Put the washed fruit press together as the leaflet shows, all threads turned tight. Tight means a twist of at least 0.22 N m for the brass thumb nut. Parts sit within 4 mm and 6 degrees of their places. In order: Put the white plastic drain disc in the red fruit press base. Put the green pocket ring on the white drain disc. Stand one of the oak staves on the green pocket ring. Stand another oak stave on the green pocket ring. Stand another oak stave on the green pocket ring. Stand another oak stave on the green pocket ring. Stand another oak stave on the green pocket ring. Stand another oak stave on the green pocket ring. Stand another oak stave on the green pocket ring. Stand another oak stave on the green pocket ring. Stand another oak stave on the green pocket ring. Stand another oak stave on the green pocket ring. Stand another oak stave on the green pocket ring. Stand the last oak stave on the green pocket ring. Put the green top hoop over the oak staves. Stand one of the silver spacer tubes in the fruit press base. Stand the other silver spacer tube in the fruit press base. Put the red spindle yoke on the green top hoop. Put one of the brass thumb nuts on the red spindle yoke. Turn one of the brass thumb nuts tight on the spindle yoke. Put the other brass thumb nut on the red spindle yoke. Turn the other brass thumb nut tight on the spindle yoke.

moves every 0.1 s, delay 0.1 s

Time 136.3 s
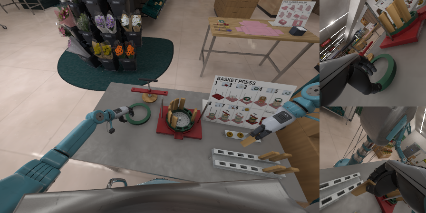C553 R604616306497600498404496472007t515535624i524556626m507558625e633544252 L450660351515597518438523425036t515478624i524428625m507428625e409599260 E497553

R484490528501520500500
R484490529500520500500
R484491530500519501500e498501508
R484492530501519501500
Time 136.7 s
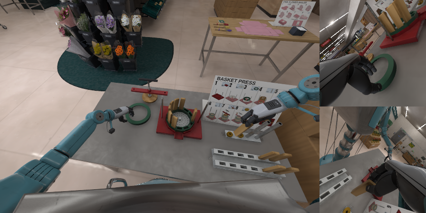C553 R596612320496600500400496504007t515535624i524556626m507558625e633545255 L450660351515597518438523425036t515478624i524428625m507428625e409599260 E497553

R484491531501520500500
R483492531500520500500
R482492532500519500500
R483493532500519500500
